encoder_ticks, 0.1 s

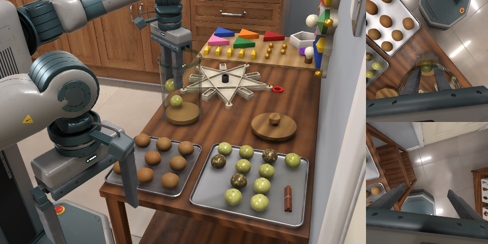R joints 101 41 -86 100 100 -99 76, 605 -220 166, 0 0 -100, -27 -96 0, 128. L joints 105 62 -91 127 103 -96 -51, 462 315 134, -1 0 -100, -90 44 1, 37. Torso joints 580. Base. Camera 925 -511 636, -39 73 -56, 90 44 -5
3202,2509,1066,3185,3190,917,2917,128,3248,2757,1007,3493,3221,959,1465,37,580,0,0,2048

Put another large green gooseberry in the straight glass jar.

3202,2509,1066,3185,3190,917,2918,128,3198,2765,989,3513,3163,999,1472,35,580,0,0,2048
